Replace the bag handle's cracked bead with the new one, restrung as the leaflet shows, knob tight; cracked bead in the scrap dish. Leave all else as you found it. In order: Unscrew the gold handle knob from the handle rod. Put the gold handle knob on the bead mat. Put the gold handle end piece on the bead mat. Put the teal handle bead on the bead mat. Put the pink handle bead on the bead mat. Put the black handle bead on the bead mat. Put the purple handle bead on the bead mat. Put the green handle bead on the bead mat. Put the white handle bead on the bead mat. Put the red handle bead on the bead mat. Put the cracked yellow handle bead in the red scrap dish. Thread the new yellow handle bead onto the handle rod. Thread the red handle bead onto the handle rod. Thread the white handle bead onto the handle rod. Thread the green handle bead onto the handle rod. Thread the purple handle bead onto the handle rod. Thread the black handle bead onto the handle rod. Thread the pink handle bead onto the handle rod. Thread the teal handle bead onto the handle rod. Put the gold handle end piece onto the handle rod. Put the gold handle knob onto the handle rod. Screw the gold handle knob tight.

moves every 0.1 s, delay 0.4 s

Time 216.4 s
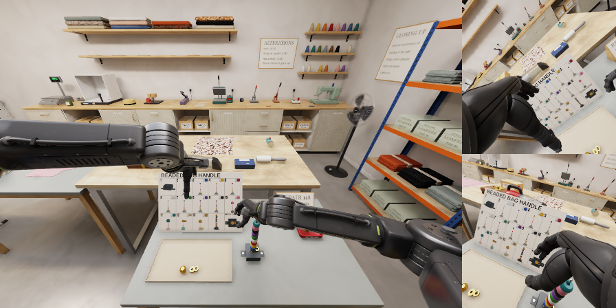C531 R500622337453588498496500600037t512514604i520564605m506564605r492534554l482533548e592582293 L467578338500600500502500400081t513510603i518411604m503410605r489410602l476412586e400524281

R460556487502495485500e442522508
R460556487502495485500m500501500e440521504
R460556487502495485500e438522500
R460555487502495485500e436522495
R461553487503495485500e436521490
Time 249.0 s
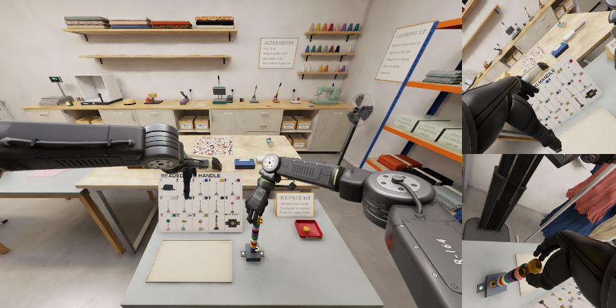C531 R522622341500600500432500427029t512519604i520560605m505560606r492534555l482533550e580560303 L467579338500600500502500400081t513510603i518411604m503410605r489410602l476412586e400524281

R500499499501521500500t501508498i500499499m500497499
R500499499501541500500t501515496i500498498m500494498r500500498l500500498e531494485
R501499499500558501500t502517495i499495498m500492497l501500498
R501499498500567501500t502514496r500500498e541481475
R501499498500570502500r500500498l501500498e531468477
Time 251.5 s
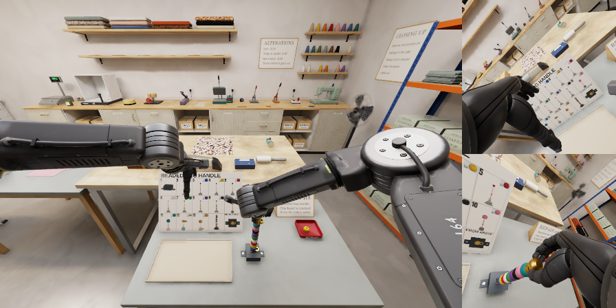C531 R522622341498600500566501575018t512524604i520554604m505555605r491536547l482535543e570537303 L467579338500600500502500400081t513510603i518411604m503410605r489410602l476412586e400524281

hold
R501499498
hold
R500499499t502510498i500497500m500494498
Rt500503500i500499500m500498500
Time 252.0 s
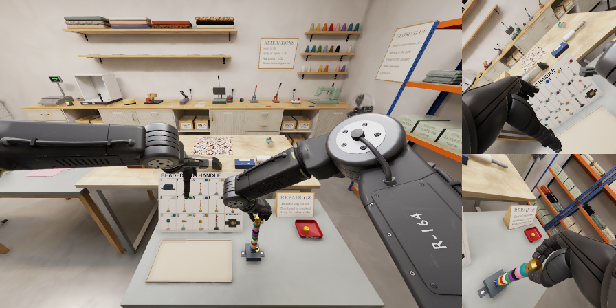C531 R522621341500600500592500540018t512524604i520555605m505555605r491536547l482535543e553531304 L467579338500600500502500400081t513510603i518411604m503410605r489410602l476412586e400524281

R501498499500495500500t500499500i500501500m500501500
R501499499500476500500t500499500m500501500
R501499499500455500500t500498500i500502500m500502500e527492495
R501499498500440500500t500498500i500503500m500502500
R501499498500432501500t500497500i500504500m500503500e560505491
R500500497500430501500t500497500i500502500m500503500r500499501l500499501e577524489
R500500497500429501500t500497500i500502500l500499503e589542484
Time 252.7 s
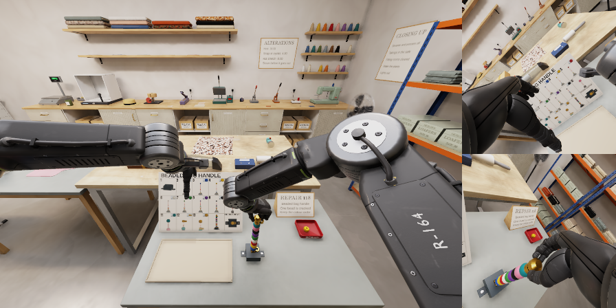C531 R522621341500600500586500551022t513522604i520556605m505557605r491536547l482535543e556530303 L467579338500600500502500400081t513510603i518411604m503410605r489410602l476412586e400524281

R501499498501429501500r500499505e585549478
R503498500501430501500m500501500l501499505e571541474
R503499500501431501500t500499500i500501500e550525476
R502499499501433502500r500500502l500500502
R501498500501440502500r500500502l500500501e511496491
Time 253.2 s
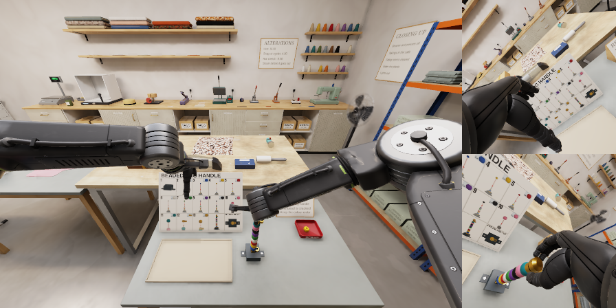C531 R521622341501600498519502598029t512519604i520560605m505561606r491535548l482534544e577535300 L467579338500600500502500400081t513510603i518411604m503410605r489410602l476412586e400524281

R500497502502447503500l500500501e508509496
R499497503502452503500r500500502
R500498502501448502500
R500498500500440502500
R500498499500433502500l501500501
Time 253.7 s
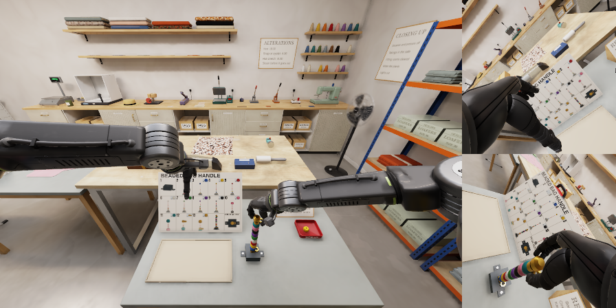C531 R522622340503600498426503567032t512517604i520561605m505562606r491534554l482533549e596543292 L467579338500600500502500400081t513510603i518411604m503410605r489410602l476412586e400524281

R498498498499430503500e468532523
R498498498499429503500
R497498498499430502500e446506530
R498499498499446501500
R499498499500468500500e469494515
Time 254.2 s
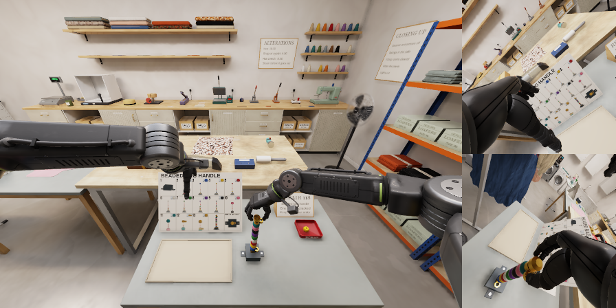C531 R522622341503600500400503505032t512517604i520561605m505562606r491534555l482533550e596556294 L467579338500600500502500400081t513510603i518411604m503410605r489410602l476412586e400524281

hold
hold
R501499498
hold
Rt500504500i500496500m500495500
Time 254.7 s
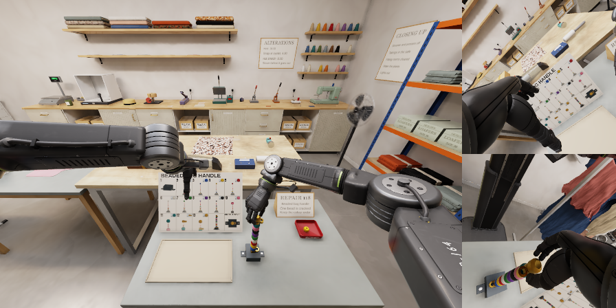C531 R522622341499600500429499429032t512517604i520561605m505562606r491534555l482533550e581560303 L467579338500600500502500400081t513510603i518411604m503410605r489410602l476412586e400524281

Rt500510500i500491500
R500500499500501500500t500505500i500493500m500494499e497497501 Le501500501
Rt500504500m500494500
Rt500501500i500499500m500499500
Rt501508498i499497499m500498499r500500499l500500499
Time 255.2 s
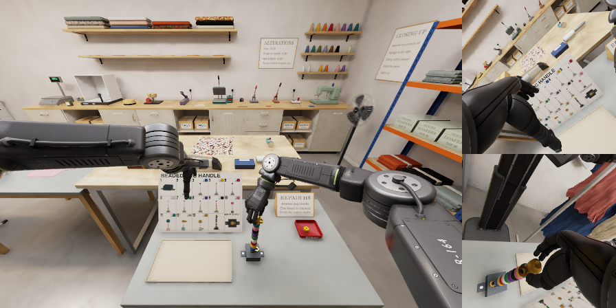C531 R522621341500600500432500427030t512518604i520561605m505561606r491534555l482533550e580559303 L467579338500600500502500400081t513510603i518411604m503410605r489410602l476412586e400524281

R500500499500508500500t501512497i499496499m500497498r500500497l500500498
R500500499500527500500
R501500499500547500500t501511497i500495499m500495498l501500498e534490483
R501499498500561500500t502511497i499494498m500494498r500500498l501500498
R501499498500568500500t503512497m499493498r500500498
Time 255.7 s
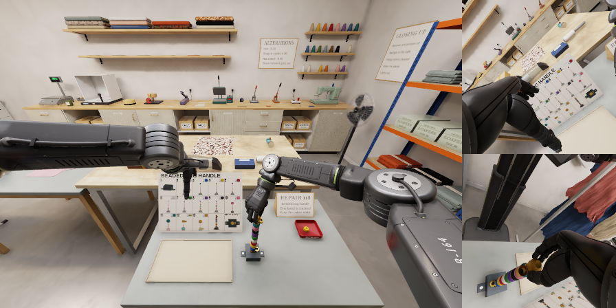C531 R522621341500600500431500428021t512522605i520555605m505556606r491534555l482533550e579558304 L467579338500600500502500400081t513510603i518411604m503410605r489410602l476412586e400524281

R501499498501571501500t503514496i499493498r500500498l500500498
R500499499501566502500t503515496r500500498l500500498
R498499498501553503500m500493498r500500498e498452491
R498499498500539503500r500501498l500500498
R499499498500530502500r500501498e471450502
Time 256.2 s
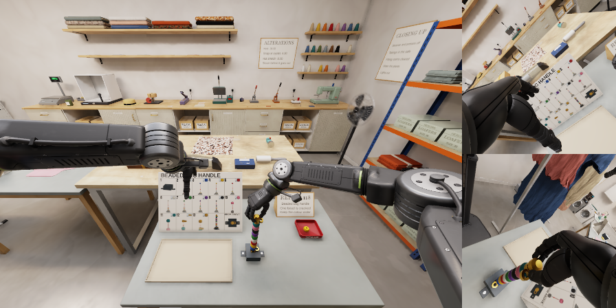C531 R522621341502600500402502479019t512524604i520554605m505556605r492534551l483533547e591553297 L467578338500600500502500400081t513510603i518411604m503410605r489410602l476412586e400524281

R501499498500526501500e472460502
R500500497500525500500e488482500
R499501495499534500500t503514496r500501499l500501499e517523498
R499500498500549500500e529553500
R502499502502563500500
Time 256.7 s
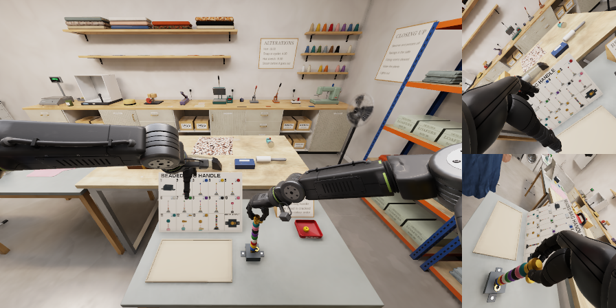C531 R522622341500600500415500552018t512524604i520554605m505555605r492535548l482533544e588532293 L467579338500600500502500400081t513510603i518411604m503410605r489410602l476412586e400524281

R503499505503571500500t503515495l500501500
R502499504503573500500e470520523
R499499501502572500500e448496527
R499499499502572499500e431474526
R499499498501571499500e418463521
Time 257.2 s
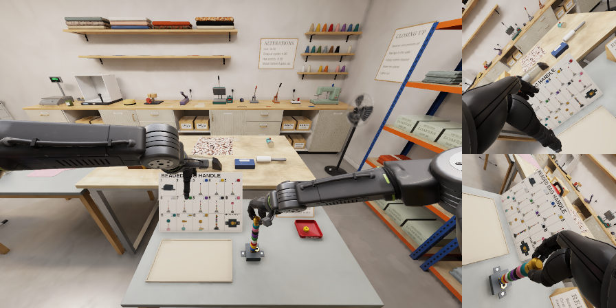C531 R521622340501600497449503586018t512524604i520554605m505555605r492536547l482534543e594542294 L467579339500600500502500400081t513510603i518411604m503410605r490410602l476412586e400524281

R501499498501572498500e415463514
R501499498501571498500e419471507
R501499498500557498500e437481502
R500499498500535499500
R500499498
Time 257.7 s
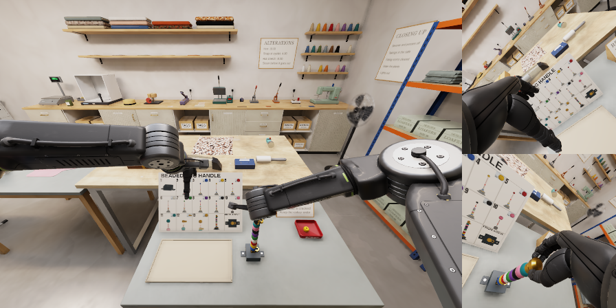C531 R522622341499600499545501589018t512524604i520554605m505555605r492536547l482535543e575540302 L467579338500600500502500400081t513510603i518411604m503410605r489410602l476412586e400524281

Rt503513496
Rt503510498i498495499m500495498
hold
hold
R500499499t501507498i500496499m500497499
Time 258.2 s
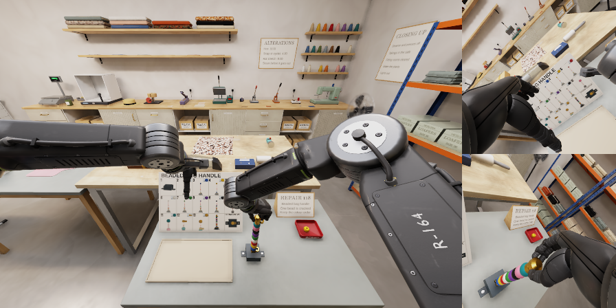C531 R522622341500600500591500541018t512524604i520554605m505556605r492536547l482535543e554532304 L467579338500600500502500400081t513510603i518411604m503410605r489410602l476412586e401524281

R501499499500497500500t500502500i500499500m500499500
R501499500500478500500t500499500i500501500m500501500
R502499499500457500500t500499500m500502500e525493495
R501499499500440500500t500498500i500502500m500502500e540494493
R501499498500433500500t500498500i500503500m500503500e558505492
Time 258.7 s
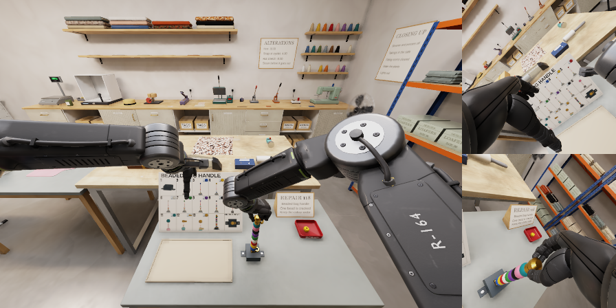C531 R522622341500600500592500540019t513524604i520555605m505556605r492536547l482535543e553531304 L467579338500600500502500400081t513510603i518411604m503410605r489410602l476412586e400524281

R500500497500430501500t500496500i500505500m500504500r500500501l500500501e574523490
R500500497500429501500r500499504l500500503e585539485
R501499498501429501500t500497500r500499503l500499503e585548478
R502498499501429501500r500499505l501498505e572541474
R503499499501431501500r500499504l501498503e553527475
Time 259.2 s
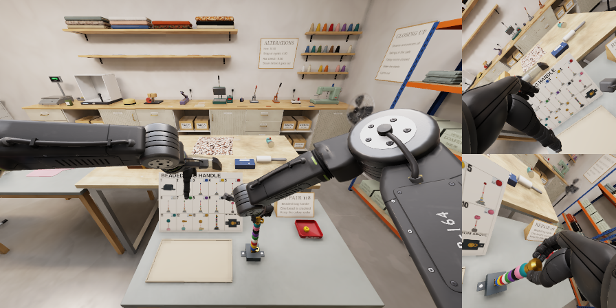C531 R522622341501600499557500582024t513521605i520558606m505558606r492536547l482535543e564530302 L467579338500600500502500400081t513510603i518411604m503410605r489410602l476412586e400524281

R502499499501433501500r500499504l501499502
R501498500501439502500l500500501e512496490
R500497503502446503500l500500502e509507495
R499496504502452503500
R500498503501449502500
